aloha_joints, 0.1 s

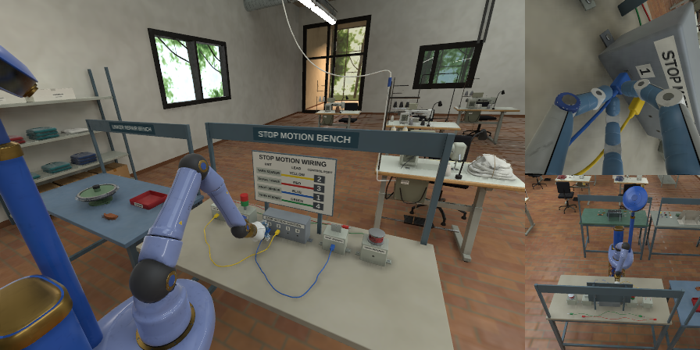R joints -13 46 -21 121 -11 -40 81, 637 -51 905, 80 -6 -60, 24 -88 41, 10, tips 0 -9 147, 18 10 146, -8 5 148. Torso joints 580. Base. Camera -237 -474 1604, 84 40 -37, 42 -91 -5
[-0.225, 0.805, -0.367, 2.117, -0.198, -0.694, 1.419, 0.07, 0.000, -0.009, 0.147, 0.018, 0.010, 0.146, -0.008, 0.005, 0.148, 0.580, 0.000, 0.000, 0.000]

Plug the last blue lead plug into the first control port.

[-0.224, 0.809, -0.366, 2.107, -0.199, -0.689, 1.420, 0.00, 0.000, 0.001, 0.142, 0.018, 0.010, 0.146, 0.004, -0.004, 0.140, 0.580, 0.000, 0.000, 0.000]
